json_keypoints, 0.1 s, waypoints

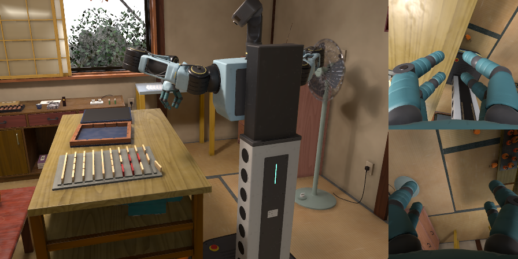R 458 -238 151, 0 0 -100, 26 97 0, 102, tips 18 -59 131, 19 59 131, -19 59 131, -19 -59 131. L 457 233 151, 0 0 -100, 22 -98 0, 25, tips 19 21 131, 19 -20 131, -19 -20 131, -19 20 131. Base. Camera -1193 705 587, 89 -32 -31, -34 -94 0
{"right": {"points": [457.2, -238.1, 271.2, 442.1, -297.1, 151.1, 473.2, -179.0, 151.3], "thumb": [18.4, -59.4, 130.9], "index": [18.6, 58.9, 131.2], "middle": [-18.6, 58.9, 131.2], "ring": [-18.6, -59.5, 131.0]}, "left": {"points": [456.6, 233.3, 271.4, 461.5, 211.3, 151.4, 451.7, 255.0, 151.4], "thumb": [18.6, 20.8, 131.2], "index": [18.6, -20.3, 130.9], "middle": [-18.6, -20.0, 131.2], "ring": [-18.6, 20.2, 130.8]}, "base": [0.0, 0.0, 0.000]}

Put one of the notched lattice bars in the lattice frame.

{"right": {"points": [456.7, -238.3, 271.6, 441.9, -296.1, 151.1, 472.7, -178.8, 152.1], "thumb": [18.9, -58.4, 131.4], "index": [18.6, 58.6, 130.8], "middle": [-18.6, 58.6, 130.8], "ring": [-18.6, -58.6, 130.8]}, "left": {"points": [462.6, 257.5, 262.1, 468.6, 231.4, 142.2, 457.1, 283.3, 142.1], "thumb": [18.6, 24.6, 131.2], "index": [18.6, -24.9, 130.9], "middle": [-18.6, -24.6, 131.2], "ring": [-18.6, 25.0, 130.8]}, "base": [0.1, 0.2, 0.000]}
